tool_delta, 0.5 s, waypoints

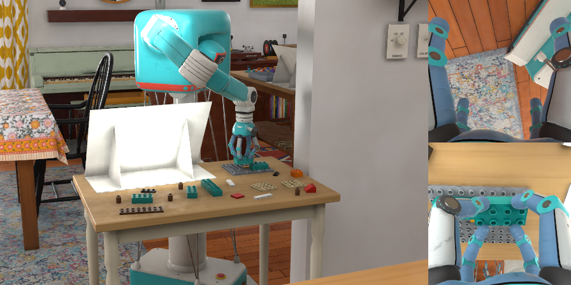R 104 532 2042, -1 100 -1, -91 0 41, 38, tips 0 -24 122, 27 0 122, 0 27 123, -28 0 122. L -97 862 2735, 5 100 -6, 80 -8 -59, 126, tips 0 73 123, 73 0 123, 0 -73 123, -73 0 123. Base. Camera 1339, 0 23 97, 100 0 0

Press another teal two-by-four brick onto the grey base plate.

R489511524500500503485t500521489i467500480m500466480r533500481 L500500499500499500500
